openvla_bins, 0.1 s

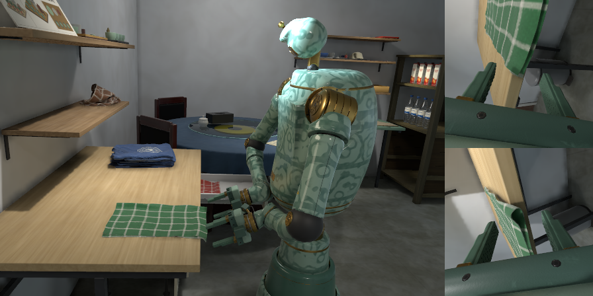R -35 243 1362, -94 33 6, 33 91 24, 63. L -33 299 1157, -94 32 6, 33 91 26, 64. Base. Camera 1397, 5 -96 -26

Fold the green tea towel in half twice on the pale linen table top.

123 128 128 128 128 128 146 124 129 128 128 128 128 147 128 128 128
